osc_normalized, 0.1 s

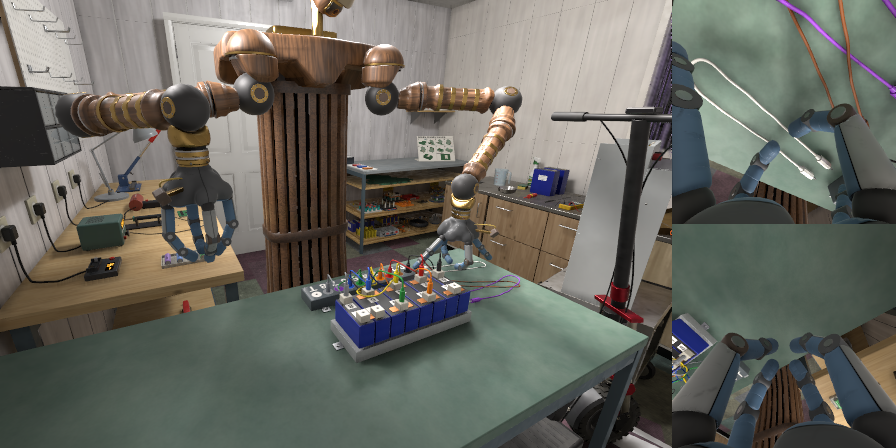R 502 -464 249, 0 0 -100, -98 -19 0, 30, tips 0 -25 179, 25 0 179, 0 25 179, -24 0 179. L 453 326 21, -1 0 -100, 98 -18 -1, 24, tips 0 22 163, 145 0 158, 0 -22 163, -146 0 157. Base. Camera 1189 -501 529, -84 42 -33, 45 90 1

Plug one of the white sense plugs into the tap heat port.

[0.000, -0.003, -0.001, 0.000, 0.000, 0.000, 0.69, 0.000, 0.000, 0.000, 0.000, 0.000, 0.000, 0.000, 0.000, 0.000, 0.000, 0.000, 0.000, 0.003, 0.000, -0.031, 0.000, 0.000, 0.000, 0.76, 0.000, 0.000, 0.000, 0.000, 0.000, 0.000, 0.000, 0.000, 0.000, 0.000, 0.000, 0.000, 0.000, 0.000, 0.000]
